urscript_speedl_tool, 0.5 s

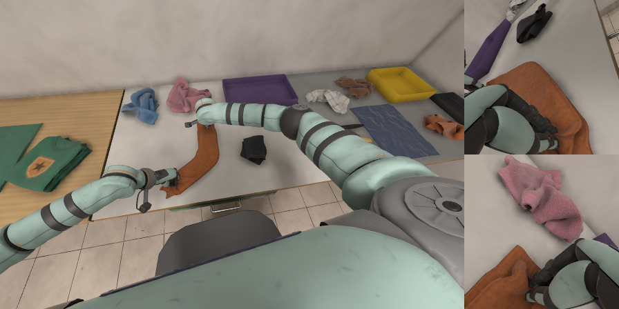R -104 558 484, 0 100 0, -17 0 99, 0, tips 13 33 105, 19 42 106, 3 40 105. L -201 557 199, 0 100 0, -69 0 -72, 0, tips 12 -32 105, 18 -41 105, 4 -40 105. Base. Head -15 55. Camera 1397, 2 86 51, 100 -2 0

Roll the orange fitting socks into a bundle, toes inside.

speedl(in_tool([0.000, 0.003, 0.007, 0.00, 0.00, 0.00]), a=5) # right
rq_move(171) # right
set_thumb([-0.013, -0.117, 0.055]) # right
set_index([0.009, 0.101, 0.036]) # right
set_middle([-0.003, 0.066, 0.018]) # right
speedl(in_tool([0.000, 0.002, 0.008, 0.00, 0.00, 0.00]), a=5) # left
rq_move(165) # left
set_thumb([-0.013, 0.118, 0.051]) # left
set_index([0.009, -0.103, 0.038]) # left
set_middle([-0.003, -0.072, 0.018]) # left
set_base([0.000, 0.000, 0.000])
set_head([0.00, 0.00])
